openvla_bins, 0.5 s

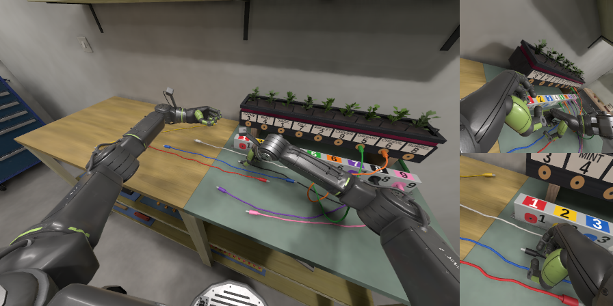R 68 38 658, -44 61 66, 37 -54 75, 9, tips 18 30 106, 18 65 108, 7 43 74, -10 40 66, -21 39 60. L -46 -129 625, 82 51 -25, -54 57 -61, 9, tips 18 -30 107, 18 -63 107, 6 -44 74, -10 -40 66, -21 -39 60. Base. Camera 503, 0 -74 -68

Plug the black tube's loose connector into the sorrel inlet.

128 130 138 128 127 127 23 128 128 128 128 128 128 128 128 128 128 128 128 128 128 128 128 128 128 128 128 128 24 128 128 128 128 128 128 128 128 128 128 128 128 128 128 128 128 128 128
